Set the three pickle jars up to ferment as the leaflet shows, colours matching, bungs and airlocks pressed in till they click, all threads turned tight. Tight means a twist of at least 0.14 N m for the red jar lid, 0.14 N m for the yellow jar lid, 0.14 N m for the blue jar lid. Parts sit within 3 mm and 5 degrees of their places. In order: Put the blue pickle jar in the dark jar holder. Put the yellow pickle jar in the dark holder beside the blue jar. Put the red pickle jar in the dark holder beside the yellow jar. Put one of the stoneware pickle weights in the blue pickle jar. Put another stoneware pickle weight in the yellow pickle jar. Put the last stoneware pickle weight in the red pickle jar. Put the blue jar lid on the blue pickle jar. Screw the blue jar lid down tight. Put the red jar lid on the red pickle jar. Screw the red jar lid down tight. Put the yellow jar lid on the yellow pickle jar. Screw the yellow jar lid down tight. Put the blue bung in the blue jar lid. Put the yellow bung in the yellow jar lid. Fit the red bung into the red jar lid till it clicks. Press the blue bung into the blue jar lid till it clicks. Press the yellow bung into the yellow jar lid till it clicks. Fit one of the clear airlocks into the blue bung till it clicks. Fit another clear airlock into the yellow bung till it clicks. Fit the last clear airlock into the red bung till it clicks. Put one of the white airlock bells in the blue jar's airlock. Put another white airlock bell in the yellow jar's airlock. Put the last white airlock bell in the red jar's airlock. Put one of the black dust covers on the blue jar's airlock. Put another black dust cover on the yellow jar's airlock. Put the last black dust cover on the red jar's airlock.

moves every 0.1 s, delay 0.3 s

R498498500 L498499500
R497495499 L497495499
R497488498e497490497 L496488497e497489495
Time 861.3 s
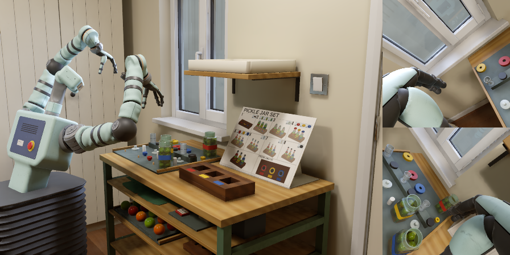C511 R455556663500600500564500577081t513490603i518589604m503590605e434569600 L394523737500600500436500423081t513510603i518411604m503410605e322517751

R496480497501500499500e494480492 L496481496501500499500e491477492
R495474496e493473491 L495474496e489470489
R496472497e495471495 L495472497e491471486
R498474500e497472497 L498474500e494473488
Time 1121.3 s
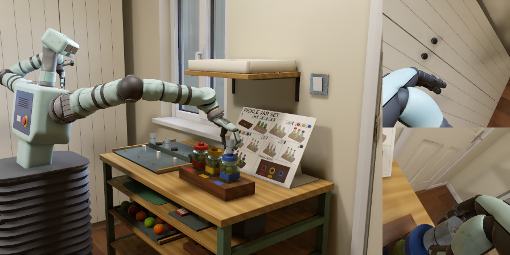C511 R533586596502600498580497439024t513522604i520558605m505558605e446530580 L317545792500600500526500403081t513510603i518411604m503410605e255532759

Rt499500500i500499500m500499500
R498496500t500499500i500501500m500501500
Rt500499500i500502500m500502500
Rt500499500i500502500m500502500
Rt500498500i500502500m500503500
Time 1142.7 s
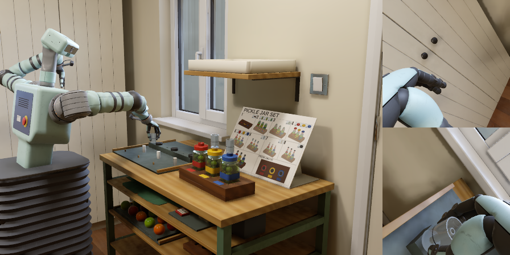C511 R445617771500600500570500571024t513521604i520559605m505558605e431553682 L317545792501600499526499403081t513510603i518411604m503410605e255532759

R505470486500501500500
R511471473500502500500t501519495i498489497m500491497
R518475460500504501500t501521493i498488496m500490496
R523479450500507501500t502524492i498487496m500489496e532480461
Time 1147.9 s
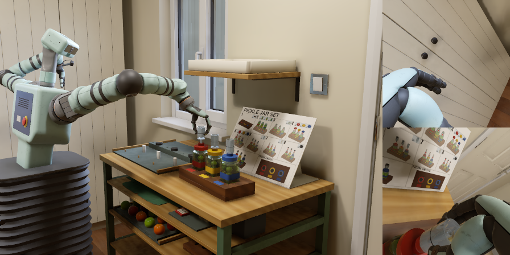C511 R507580636502600499595498467025t512521604i520558605m505558605e444525581 L317545792500600500526499403081t513510603i518411604m503410605e255532759

R499508500
R499507500
R499510499t503520494i498489497m500491497
R500512499t503522492i498487496m499489496
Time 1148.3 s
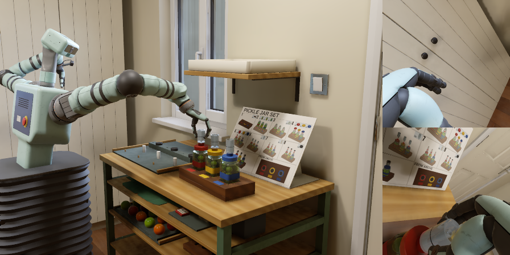C511 R507584636502600499595498467025t512521604i520558605m505558605e445526581 L317545792500600500526499403081t513510603i518411604m503410605e255532759

R500511499t503525491m499488495
hold
R500504498
R500500498
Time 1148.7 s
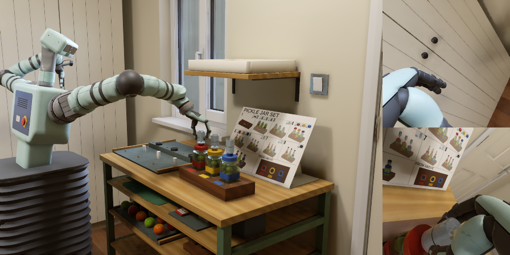C511 R507585636503600499595497467024t512522604i520558605m505558605e445526582 L316545792501600500526499403081t513510603i518411604m503410605e255532759

R500497498
R499494498
hold
R499495499t503523492i499489497m501489496
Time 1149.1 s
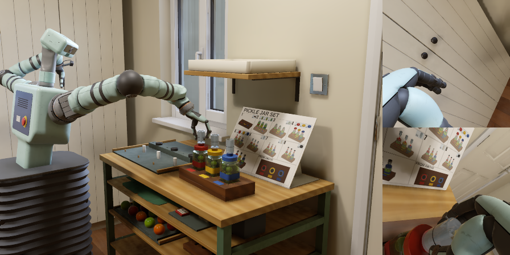C511 R507585636502600499595498467024t512522604i520558605m504558604e445526581 L317545792500600499526499403081t513510603i518411604m503410605e256532759

Rt503525491i498487497m501488496
Rm500488496
hold
R498497500t504529488i498485495m499485494
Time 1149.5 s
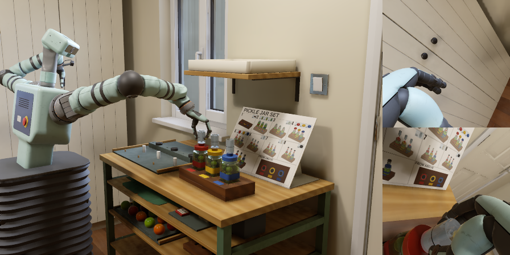C511 R508585635501600499595498467024t512521604i520558605m505558605e445526581 L317545792500600500526499403081t513510603i518411604m503410605e255532759

R498500500t504533485i498483494m500484493
R499502499t505535484i497480493m500481492
R499503499i497481494
R499506499t503529489i498484496m500485495
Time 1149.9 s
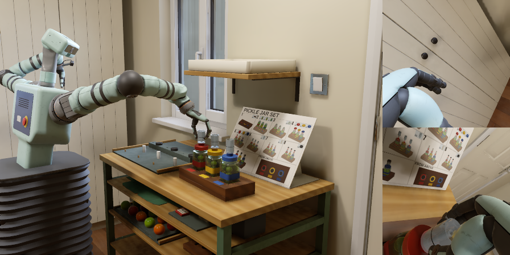C511 R507584636501600499595498467024t512521604i520558605m505558605e445526581 L317545792500600500526499403081t513510603i518411604m503410605e255532759

R500508499t503528489i498485496
R500510499t503531488i497484495m499484494
R500511499t504532486i497483494m499483493
R500512499t504531487m499484494
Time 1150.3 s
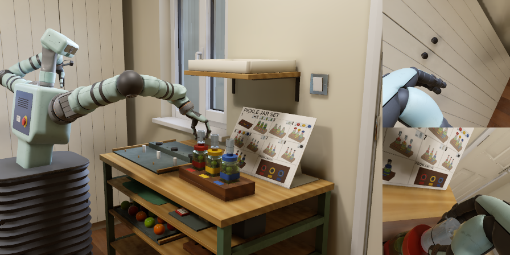C511 R507585636502600499595498467023t513521604i521558605m505557605e445526581 L316545792501600500526499403081t513510603i518411604m503410605e255532759

hold
Rt504532487
Rt504533486i497482495m500483494
hold
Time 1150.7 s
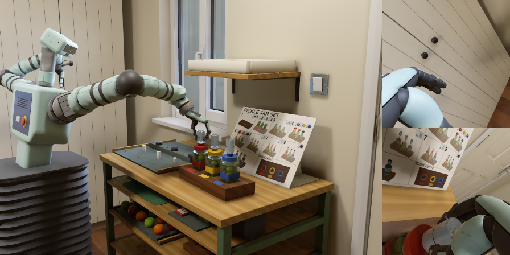C511 R507586636503600499594497467023t512522604i521558605m505557605e445526582 L316545792501600499526499403081t513510603i518411604m503410605e256532759

hold
R500512498
R500514498
R500515498t504531487i497483495m500484494
hold
R500512498
hold
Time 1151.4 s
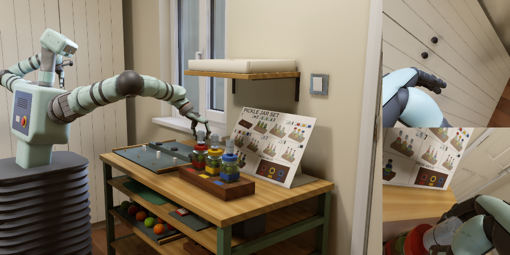C511 R507586636503600499594497467023t512522604i521558605m504557605e446527582 L316545792501600499526499403081t513510603i518411604m503410605e256532759

Rt504530488
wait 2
R500507498
R500504498
R500501498
R500499498t503523492i498488496m500488496
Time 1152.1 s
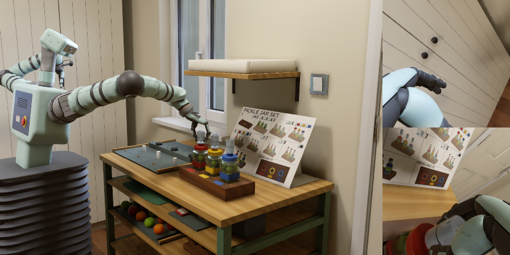C511 R507587636503600499594497467023t512522604i521558605m504557605e446527582 L316545792501600499526499403081t513510603i518411604m503410605e256532759

R500499498t501508498i499496499m500496499
Rt500499500i500501500m500501500
Ri500502500
Rt500499500i500502500m500502500
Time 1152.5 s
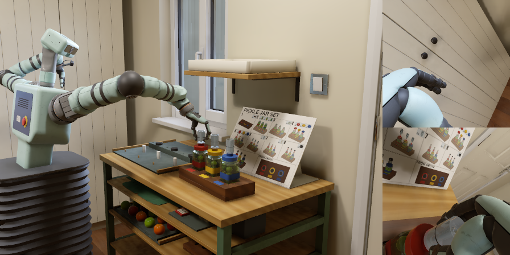C511 R507586636502600499595498467023t512521604i521558605m504557605e445527581 L317545792500600499526499403081t513510603i518411604m503410605e256532759

Rt500499500i500502500m500503500
R499499499t500495500i500505500m500506500
Rt500492500i499507500m501507500
Rt501493500i499505500
Rt501497500
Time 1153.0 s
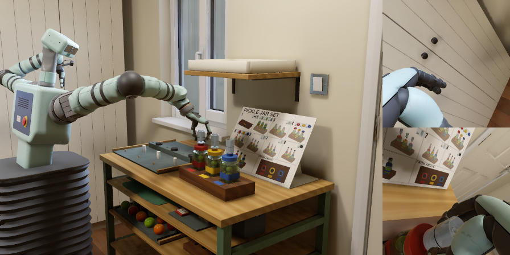C511 R507586636502600499595498467029t512518604i521560605m504560605e445527581 L317545792500600500526499403081t513510603i518411604m503410605e255532759

hold
hold
R499498500
R499491500501500501500
